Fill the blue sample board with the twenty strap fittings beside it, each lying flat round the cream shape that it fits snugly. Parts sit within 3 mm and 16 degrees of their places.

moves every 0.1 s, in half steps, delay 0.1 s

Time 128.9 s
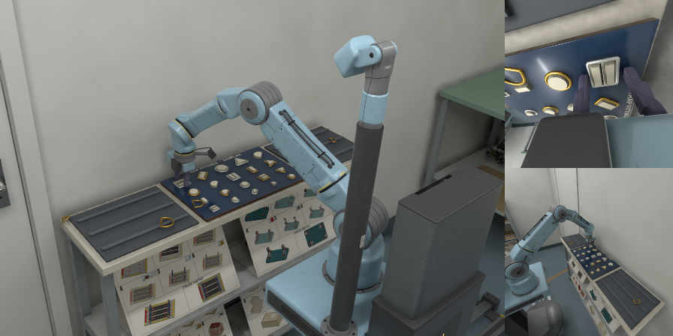C530 R452746643500600501437499577047e509654601

R511464480500496500500
R519468464500492500500
R530478447500488497505
R538490435500486497500
R543500426498484499500e524456458
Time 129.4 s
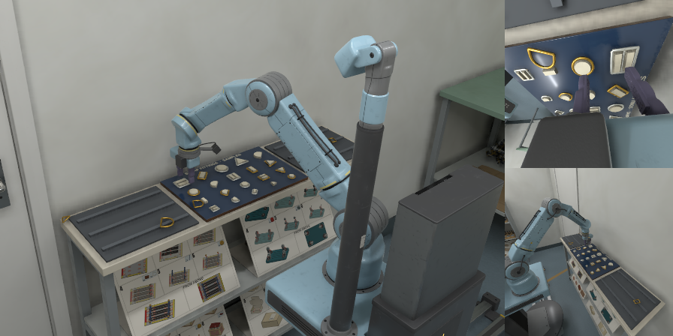C530 R458738634501600501431500573051e514645596

R544506425498484499496
R538512435500486497500
R529518449500490497500
R520516467500494500500
R508514484500496500500
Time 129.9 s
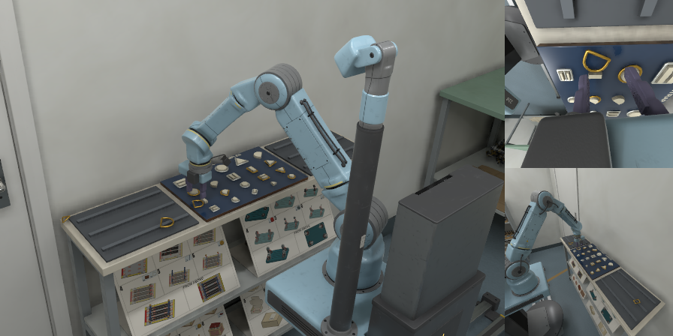C530 R468741617502600501423501564048e519636587

R504508493
hold
hold
hold
hold
R500500500500504500500
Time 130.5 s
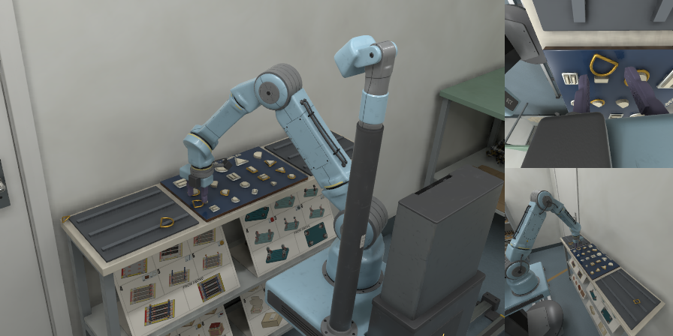C530 R468742615502600501422501563048e519636586

R498498499500510500500
R495496496499518502500
R494494495500524503500
R491494495502530501500
R491494492502536501504
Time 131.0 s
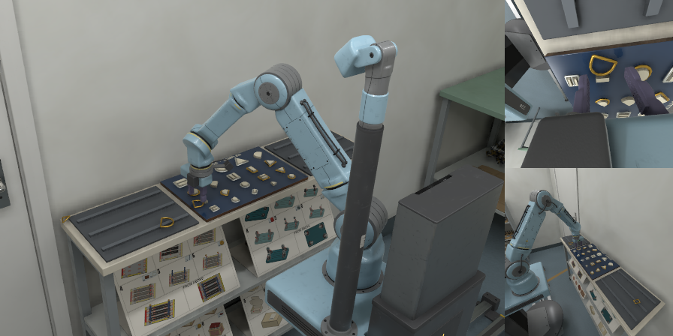C530 R468741614501600501433500574048e519635585

R489500494499536502500
R489502494499534502495
R493506496499528502500
R495508496500520503500
R497508497500512500500
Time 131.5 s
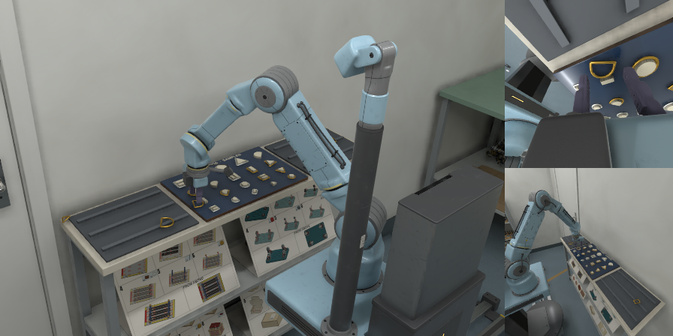C530 R465742613500600500458500591046e517636582

R498504499500506500500
R500502500
hold
hold
hold
R500498500500504500500
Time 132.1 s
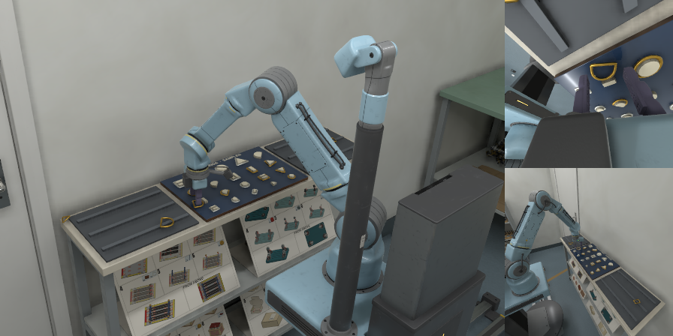C530 R465743613499600500461499592046e516636581

R497496500500510500500
R497494500500518500500
R496494499500524500500
R494494498500530500500
R494496501500534500500
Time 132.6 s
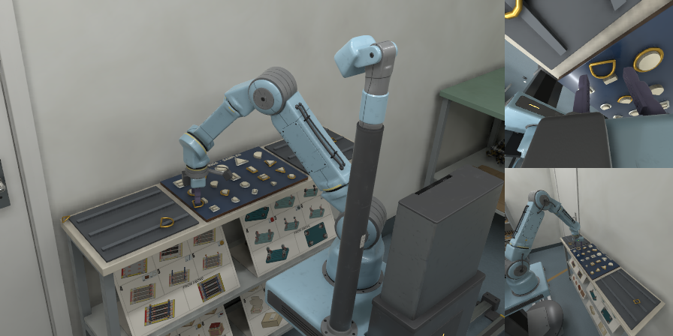C530 R464741612499600501476499597046e515636580

R494498501500538500500
R494500501500538500500
R493500499500538500500
R493500502498536499500
R493500502498536499500
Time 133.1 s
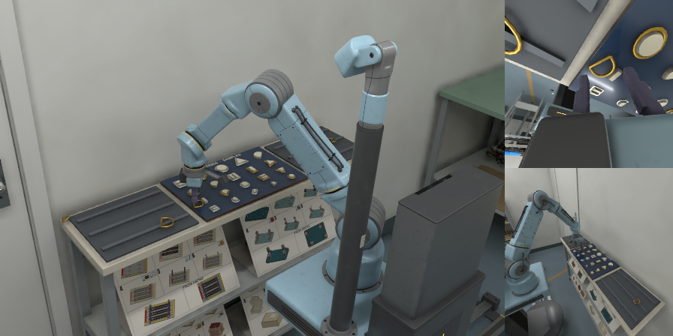C530 R462741612499600501511500599046e513637577

R493500502500536500500
R493500502500538500500
R495500503500538500500e486506483
R495500503500536500500
R495500503500536500500
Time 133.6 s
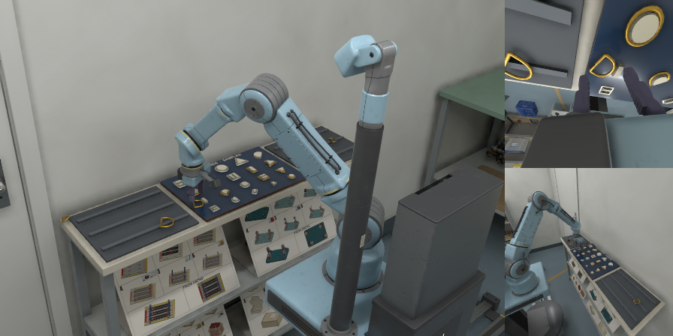C530 R461741613499600500545500589046e510638574

R495500506500538500500
R493500505500538500500
R496500505500536500500
R496500507500536500505
R495500506500536500500
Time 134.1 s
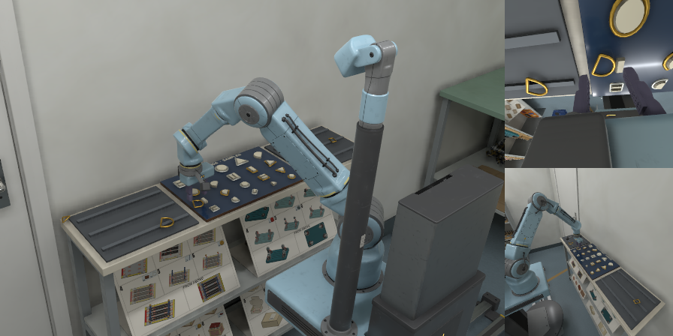C530 R459741615499600500573500568046e507640571

R495500506500536500500
R498500506500536500497
R498500506500536500500
R498500506500536500500
R498500509500538500500
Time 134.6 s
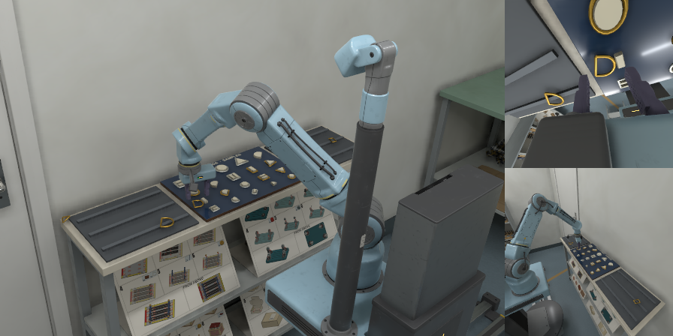C530 R458741616499600501592500539048e504642569

R498500509500538500500
R496500507500536500500
R499500507500536500500
R501500508500538500500
R501500508500538500500e487512487
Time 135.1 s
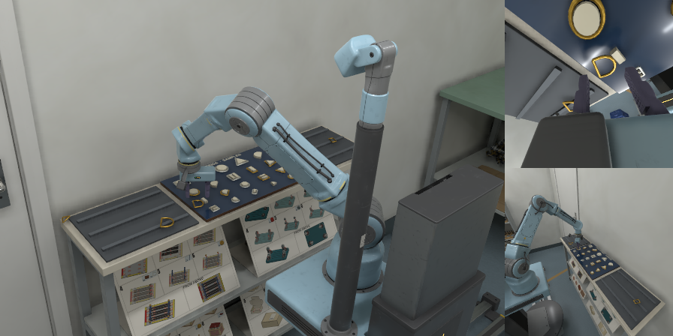C530 R458741618499600501600501508048e502645567

R499500507500536500500
R501500506500536500500
R502500507499536502500
R502500507499538502500
R502500510500538500500
